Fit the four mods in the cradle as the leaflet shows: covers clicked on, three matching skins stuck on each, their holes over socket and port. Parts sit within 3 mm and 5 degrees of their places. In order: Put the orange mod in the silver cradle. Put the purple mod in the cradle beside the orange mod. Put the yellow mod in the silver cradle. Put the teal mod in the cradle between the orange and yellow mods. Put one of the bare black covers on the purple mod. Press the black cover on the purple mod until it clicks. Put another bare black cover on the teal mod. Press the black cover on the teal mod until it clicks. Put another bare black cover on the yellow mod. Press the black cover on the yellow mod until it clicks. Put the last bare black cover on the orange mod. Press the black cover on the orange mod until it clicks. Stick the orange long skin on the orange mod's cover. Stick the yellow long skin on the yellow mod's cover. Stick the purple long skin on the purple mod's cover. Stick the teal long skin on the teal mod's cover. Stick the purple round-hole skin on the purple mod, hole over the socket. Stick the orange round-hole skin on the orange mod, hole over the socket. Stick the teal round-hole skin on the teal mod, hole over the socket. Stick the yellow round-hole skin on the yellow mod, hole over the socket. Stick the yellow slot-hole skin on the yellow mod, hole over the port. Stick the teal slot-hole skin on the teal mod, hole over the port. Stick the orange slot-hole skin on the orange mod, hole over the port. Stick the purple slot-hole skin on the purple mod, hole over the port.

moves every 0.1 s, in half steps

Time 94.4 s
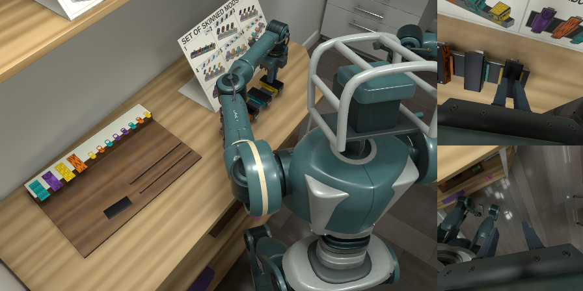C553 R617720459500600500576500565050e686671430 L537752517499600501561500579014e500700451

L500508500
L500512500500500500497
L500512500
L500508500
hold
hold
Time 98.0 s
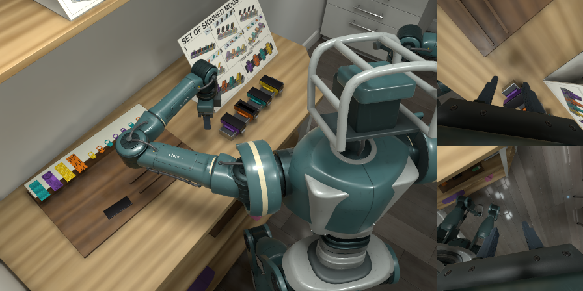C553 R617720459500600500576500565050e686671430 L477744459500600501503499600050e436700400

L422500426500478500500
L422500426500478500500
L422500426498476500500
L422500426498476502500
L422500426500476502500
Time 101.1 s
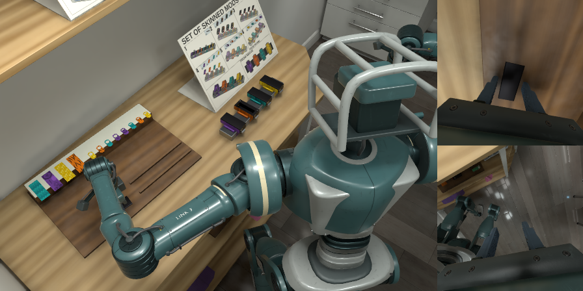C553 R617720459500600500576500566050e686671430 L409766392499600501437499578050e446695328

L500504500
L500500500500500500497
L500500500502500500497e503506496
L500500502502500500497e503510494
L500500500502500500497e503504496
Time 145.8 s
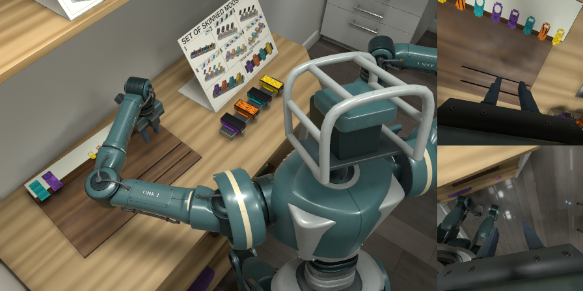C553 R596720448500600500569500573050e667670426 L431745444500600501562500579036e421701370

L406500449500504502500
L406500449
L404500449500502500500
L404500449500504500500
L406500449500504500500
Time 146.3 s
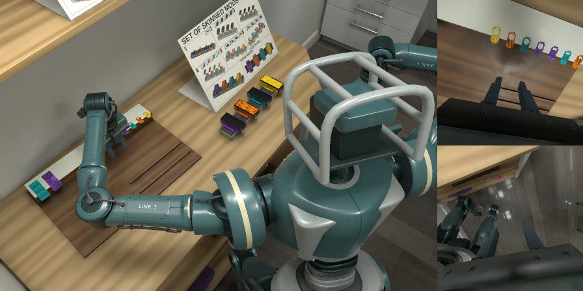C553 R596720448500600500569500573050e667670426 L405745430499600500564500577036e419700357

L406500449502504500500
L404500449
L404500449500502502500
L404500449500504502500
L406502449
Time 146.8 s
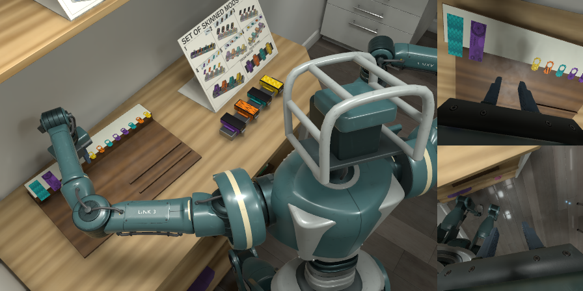C553 R596720448500600500569500573050e667670426 L379745415500600501567500575036e419699352

L407508451500504502500
L416516458
L443526471e499498520
L469534486
L487524495
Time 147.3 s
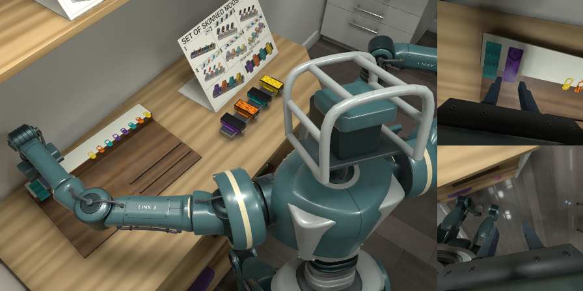C553 R596720448500600500569500573050e667670426 L362750405499600500568500573036e419699357

hold
hold
hold
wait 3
L500510502
L501522502
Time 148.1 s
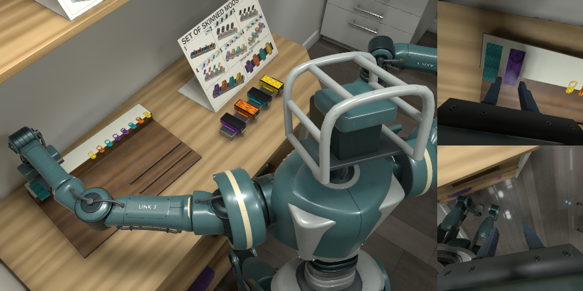C553 R596720448500600500569500573050e667670426 L361752405499600500568501573036e419700357

L501524502
L500516500
L500508500
hold
hold
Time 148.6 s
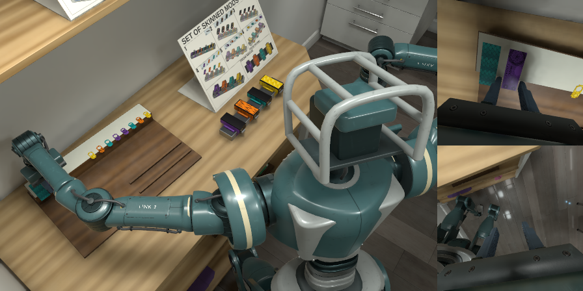C553 R596720448500600500569500573050e667670426 L361756406499600500568501573036e419701357

L500500500500500500497
hold
L500500500500500500497
hold
L500500500500500500497
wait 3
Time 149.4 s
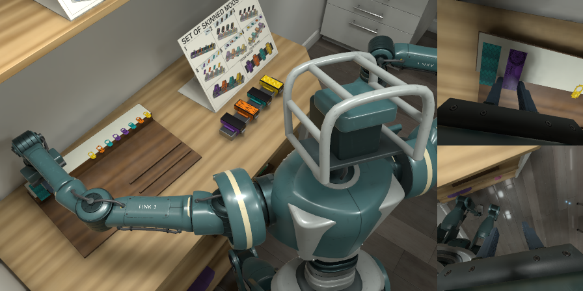C553 R596720448500600500569500573050e667670426 L361756406499600500568501573031e419701357

L500474500
L505448503
L538444514
L572460527
L594478536498498500500
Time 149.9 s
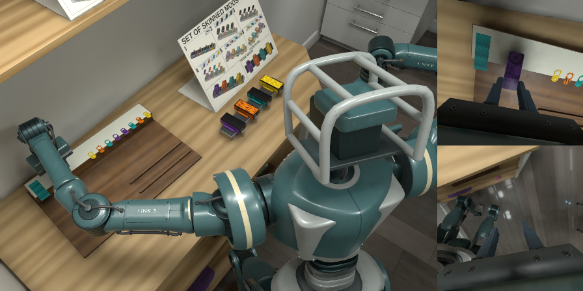C553 R596720448500600500569500573050e667670426 L371745410498600500568501573031e419699353

L601492540
L605500541
L606502539500498498500
L603502541
L603502541499498498500
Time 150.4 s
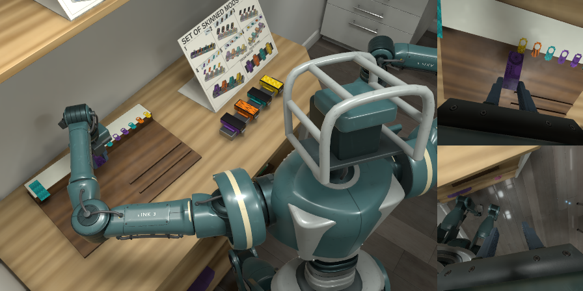C553 R596720448500600500569500573050e667670426 L398744421498600500567501575031e419699349

L605502541499498498500
L605502541e497498526
L603500541500498498500
L601498540
L601500540
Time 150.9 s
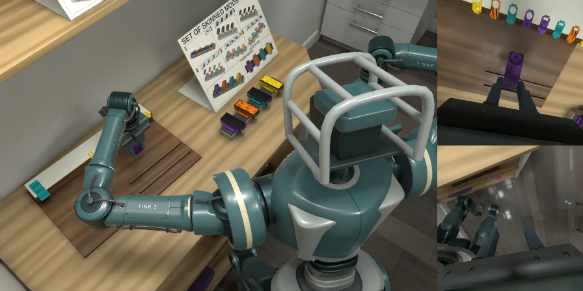C553 R596720448500600500569500573050e667670426 L426744432499600500565501576031e419699357

L601502540500498500500
L601500540
L601500540
L601500540499498498500
L601500540
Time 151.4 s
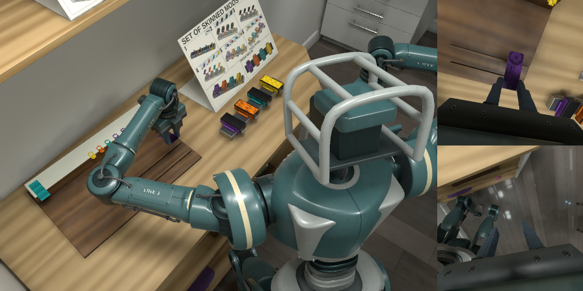C553 R596720448500600500569500573050e667670426 L453745444499600499564501577031e422702375

L601498542500498500500e529500580
L601498540e533494579
L601500540e540500578
L601500540500498498500
L601500540
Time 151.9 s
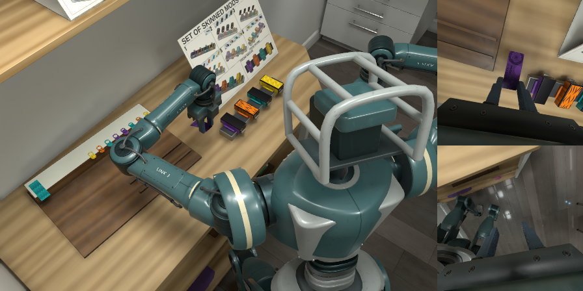C553 R596720448500600500569500573050e667670426 L480744455499600500563501578031e432702396

L601502542500498500500
L599502542
L593504538
L573512529502498500500
L547520518
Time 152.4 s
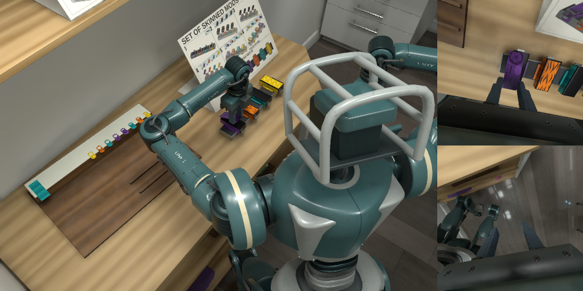C553 R596720448500600500569500573050e667670426 L504746464498600500562501579031e449702414

L522516510
L507506504500500498500
hold
hold
hold
L500510500
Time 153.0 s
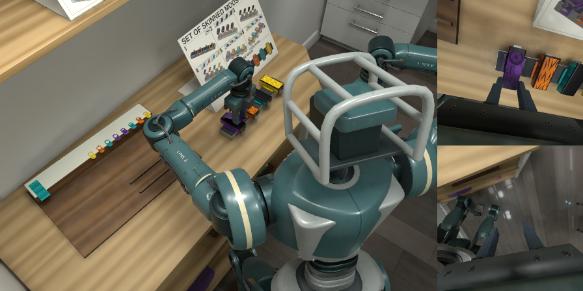C553 R596720448500600500569500573050e667670426 L506748465499600500562501579031e451703416

L500522500502500499500
L500528500
L500526500
L500520500
L500514502
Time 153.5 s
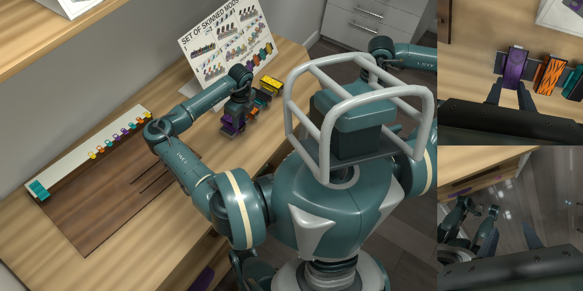C553 R596720448500600500569500573050e667670426 L505754465499600501562500579031e451706415

hold
L502502500
hold
hold
L500500500500500500506
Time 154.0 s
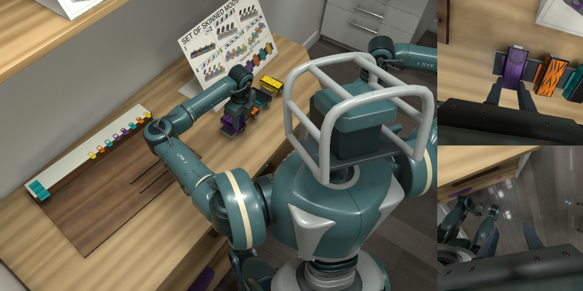C553 R596720448500600500569500573050e667670426 L506755465499600501562500579031e451707415

hold
hold
hold
hold
L500494500
L498490500500500500497
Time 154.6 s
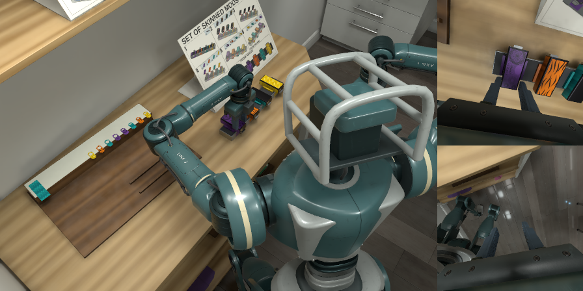C553 R596720448500600500569500573050e667670426 L506754465499600501562500579037e451707415

L498490500
L500496500500500500497
hold
L500500500500500500497
hold
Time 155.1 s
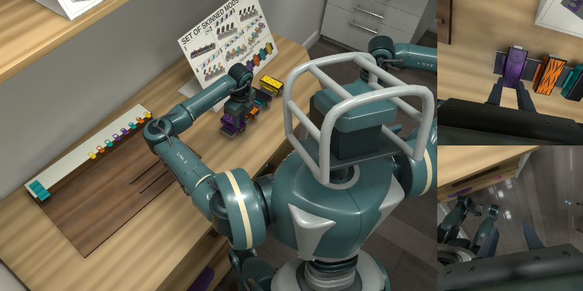C553 R596720448500600500569500573050e667670426 L505753465499600501562500579028e451706415

L500500500500500500497
hold
L500500500500500500497
hold
L500500500500500500497
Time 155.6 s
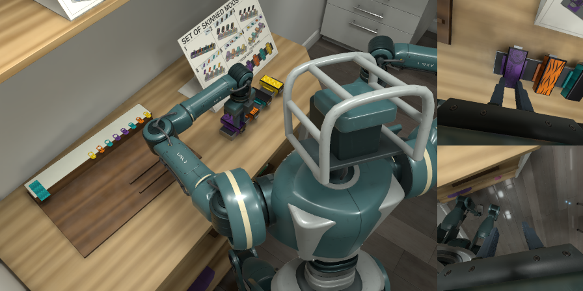C553 R596720448500600500569500573050e667670426 L505753465499600501562500579019e451706415

hold
L500500500500500500497
hold
L500502500500500500497
L500510500
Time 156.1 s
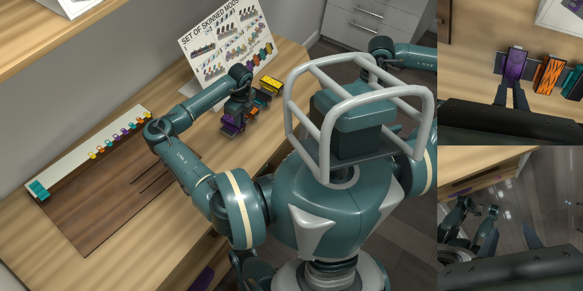C553 R596720448500600500569500573050e667670426 L505753465499600501562500579013e451706415

L500518500
L500514500
L500506500
L500498500
L498490501
L489490510
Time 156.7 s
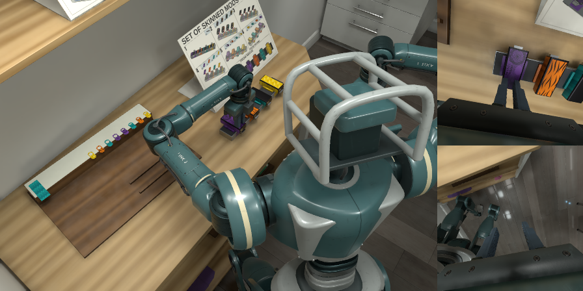C553 R596720448500600500569500573050e667670426 L505754466499600501562500579013e451706415

L479494517
L476498521
L479500517
L487510509
L495518503
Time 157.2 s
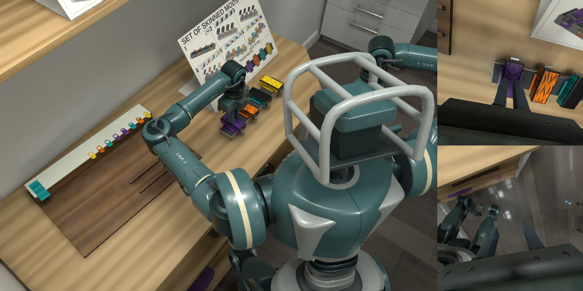C553 R596720448500600500569500573050e667670426 L500754469499600501562500579013e450706414

L500514500
L500506500
L500498500
L498490501
L489490510
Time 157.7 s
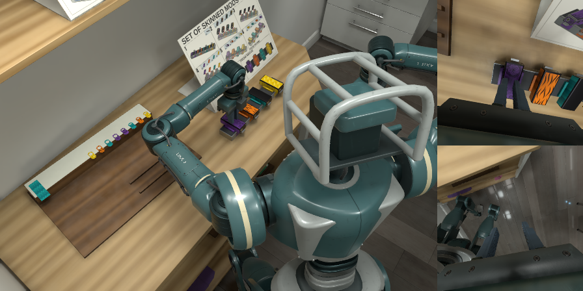C553 R596720448500600500569500573050e667670426 L500753470499600501562500579013e450706414

L479494517
L476500521
L479502517
L487508509
L495516503
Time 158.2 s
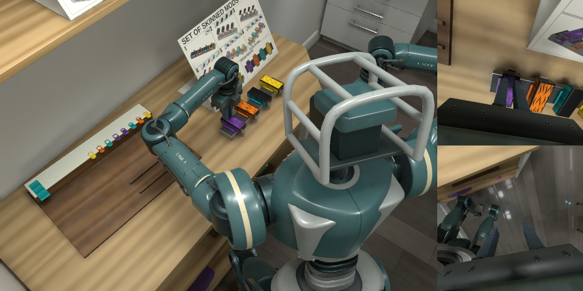C553 R596720448500600500569500573050e667670426 L495754474499600501562500579013e450706414

L500514500
L500508500
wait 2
L500494500
L498480500500500500523
L489460495
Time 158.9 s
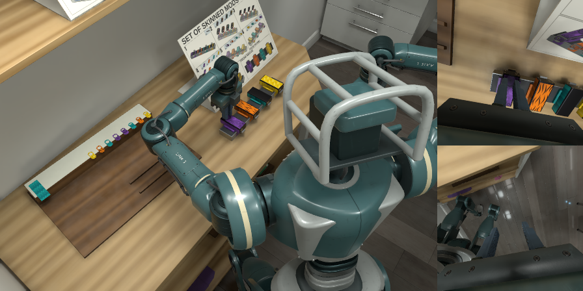C553 R596720448500600500569500573050e667670426 L495752474499600501562500579017e450705414

L473450485
L444460469
L416478456
L404492449500502500500
L402498446
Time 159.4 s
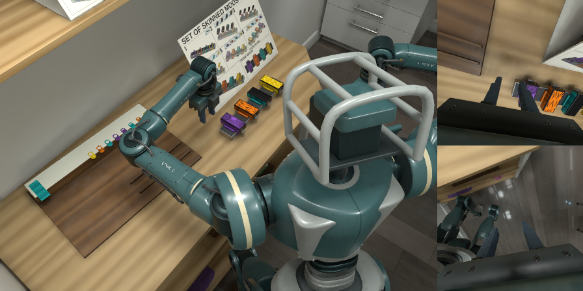C553 R596720448500600500569500573050e667670426 L476744463499600502562499578036e437702403

L402500446498502500500
L402500448498502500500
L402500448
L402500448500502500500
L400500448
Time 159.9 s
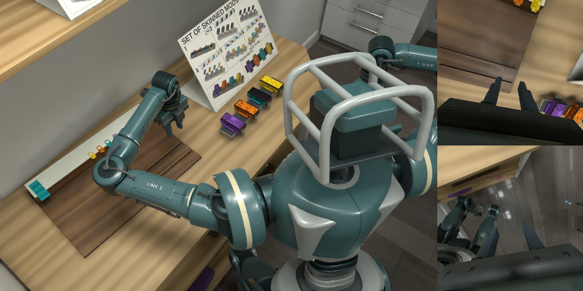C553 R596720448500600500569500573050e667670426 L449744449500600501564499577036e425702381

L402502448500502502500e476488426
L402500448500502502500
L401500450500502500500
L400500448
L400500448500502500500
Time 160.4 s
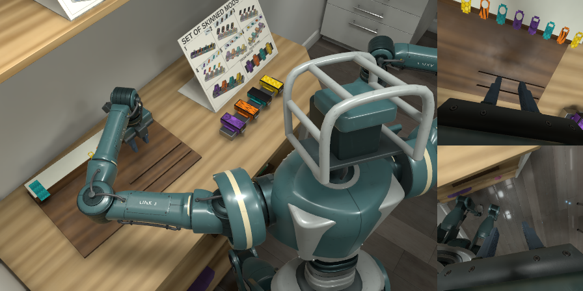C553 R596720448500600500569500573050e667670426 L423744434500600501565499576036e420700361

L402500448
L401500450500502502500
L401500450
L402500448500502500500
L402500448
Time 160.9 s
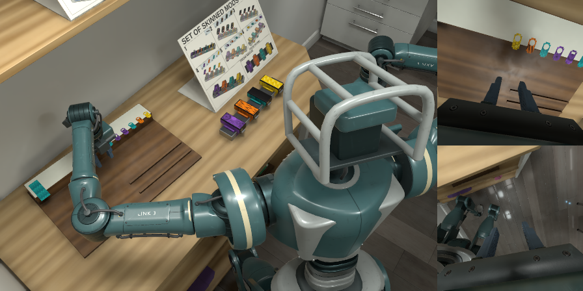C553 R596720448500600500569500573050e667670426 L396744420500600501566499575036e419699350

L400500448
L399500449500502502500
L400500448
L400500448500502502500
L399500449
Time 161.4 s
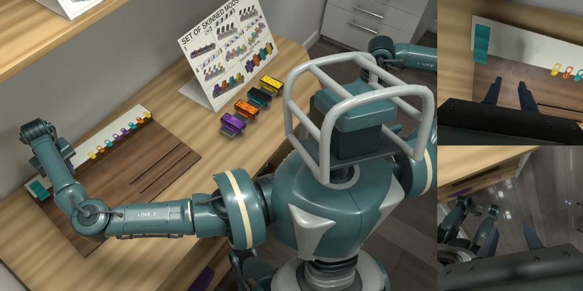C553 R596720448500600500569500573050e667670426 L369744405500600501567499574036e419699349

L403506452501502502500
L411516459
L440530470
L469536486
L487524495
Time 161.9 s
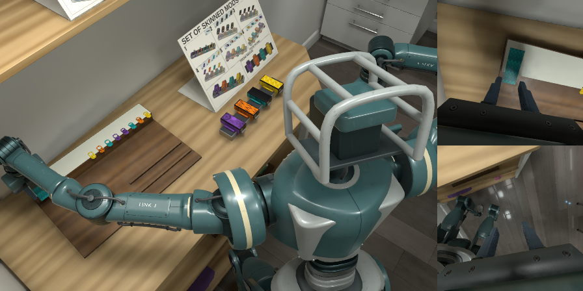C553 R596720448500600500569500573050e667670426 L354751397500600501568499573036e419699360

L496508501
hold
hold
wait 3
L500500502
hold
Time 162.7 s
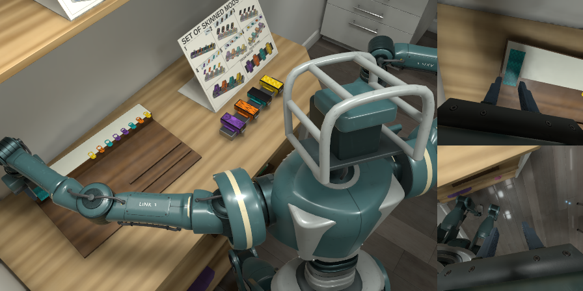C553 R596720448500600500569500573050e667670426 L353751397499600501568500573036e420700361

hold
hold
L502512500498502500500
L502522500
L502524500498500501500
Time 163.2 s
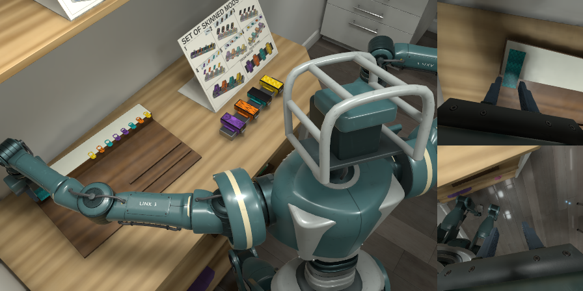C553 R596720448500600500569500573050e667670426 L354754397500600500568500573036e420701361

L502516500
L500508500
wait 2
L500500500
L500500500500500500497
hold
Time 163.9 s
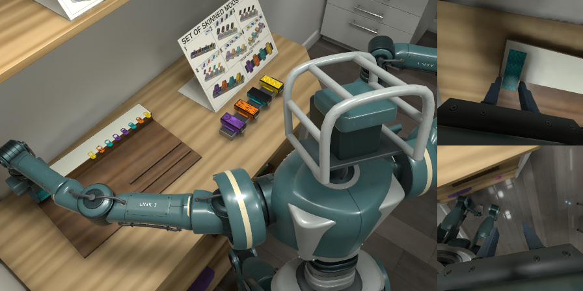C553 R596720448500600500569500573050e667670426 L354756397499600499568501573034e420701361

L500500500500500500497
L500500500500500500497
hold
L502500500500500500497
hold
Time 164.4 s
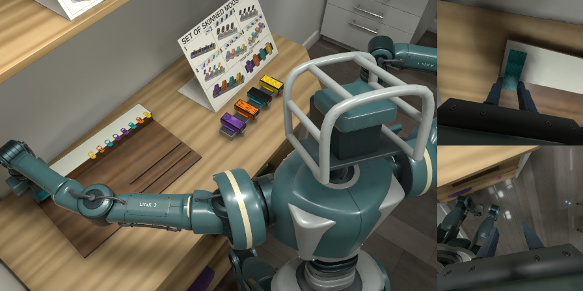C553 R596720448500600500569500573050e667670426 L354756397499600499568501573031e420701360

hold
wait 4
L498500500
hold
L500500500
hold
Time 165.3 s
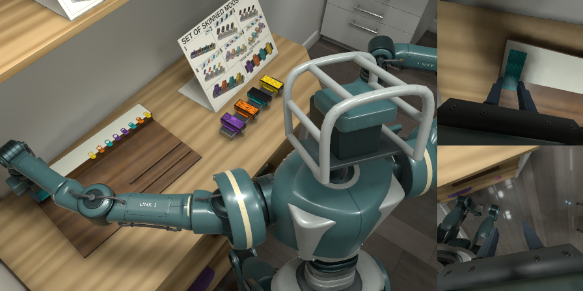C553 R596720448500600500569500573050e667670426 L354756397499600499568501573031e420701361

hold
L500474500
L505448503
L531446516
L560460530e497488448
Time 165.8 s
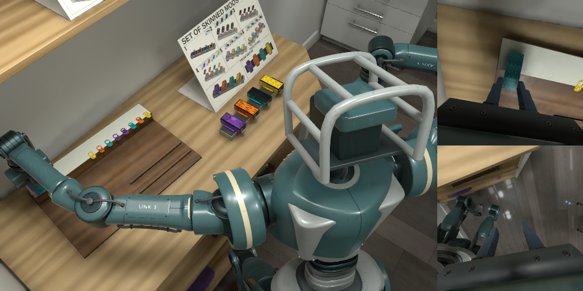C553 R596720448500600500569500573050e667670426 L358747400498600500568501573031e419699358

L582476542500498498500e497492448
L595490547e500496461
L601500551
L601502551499498498500
L600502552
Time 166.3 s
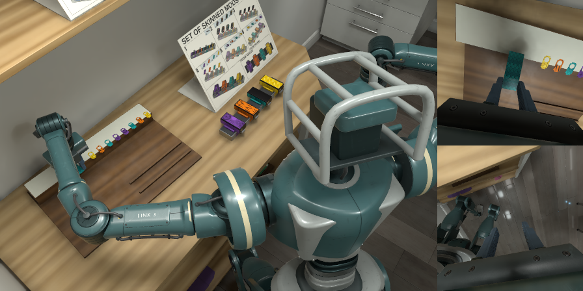C553 R596720448500600500569500573050e667670426 L383744413499600500567501574031e419698348

L598502552
L598502552
L600500552500498498500
L600500552
L596500551
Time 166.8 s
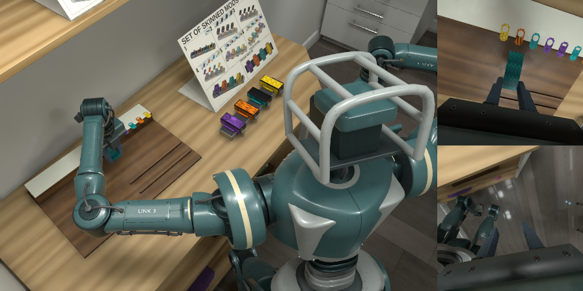C553 R596720448500600500569500573050e667670426 L409744427499600500566501575031e419699353

L596500551e501502546
L596500551500498500500e503498552
L596500551
L596500551
L597500550
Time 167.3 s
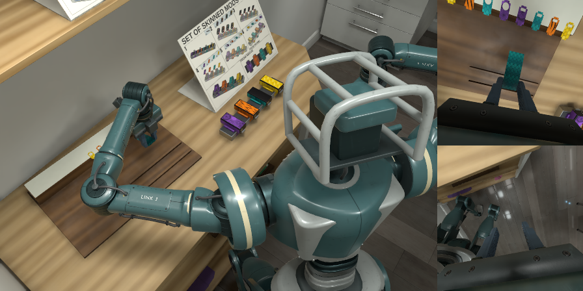C553 R596720448500600500569500573050e667670426 L435744441499600500565501576031e420700367

L597500550499498498500
L596500551
L596500553500498500500
L594500551
L596500551e538498576
